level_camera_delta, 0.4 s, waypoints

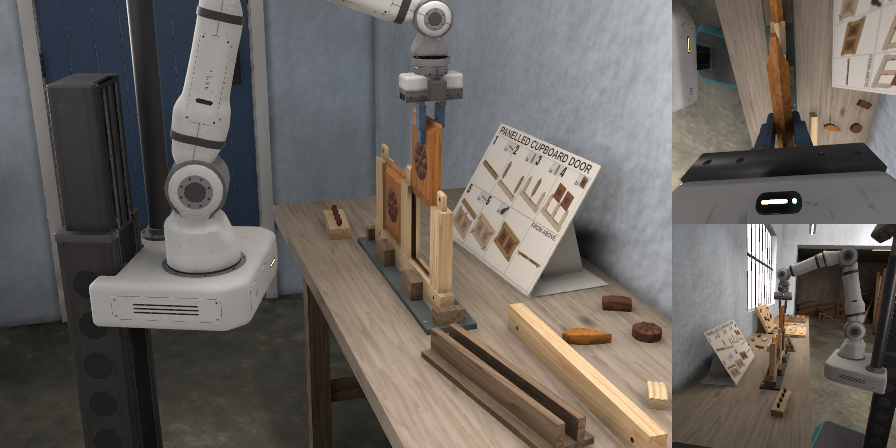R 170 394 1616, 0 100 0, 97 0 23, 22. Base. Camera 739, -1 33 94, 100 2 0

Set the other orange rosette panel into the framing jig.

R499600500500500500478 B500500500
